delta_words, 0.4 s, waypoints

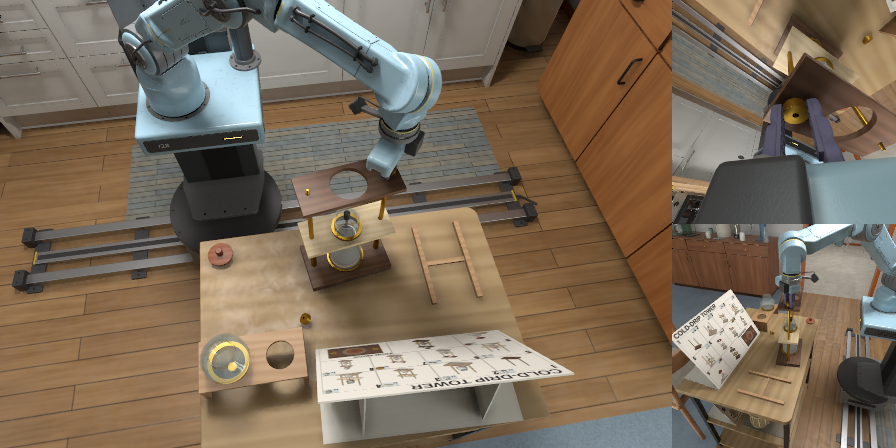R 109 675 522, 0 100 1, -49 1 -87, 23. Base. Camera 1742, 0 87 50, 100 0 0

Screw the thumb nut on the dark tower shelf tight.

R right 6 near 9 cw 52 tipleft 1 close 8 B500500500
